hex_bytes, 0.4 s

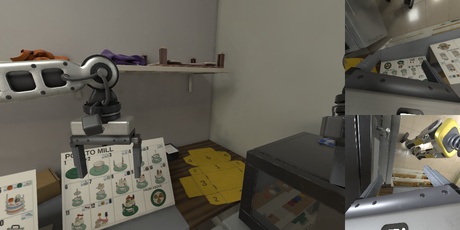R 288 177 214, -15 97 -21, -56 -26 -79, 110. L -138 203 300, 0 100 0, -100 0 0, 110. Base. Head 0 14. Camera 555, 0 24 97, 100 0 0

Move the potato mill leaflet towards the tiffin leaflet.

800800800800800800000800800800800800800000B18809860800800
